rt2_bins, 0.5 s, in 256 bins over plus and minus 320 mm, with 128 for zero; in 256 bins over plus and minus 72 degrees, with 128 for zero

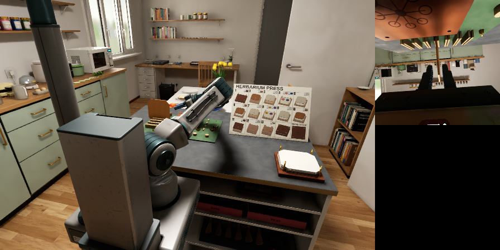R 714 144 120, 2 91 -42, -100 2 0, 20. Base. Camera -451 -258 560, 87 25 -42, 27 -96 -1

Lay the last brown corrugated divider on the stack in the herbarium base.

0 128 137 129 128 128 129 209 128 128 128
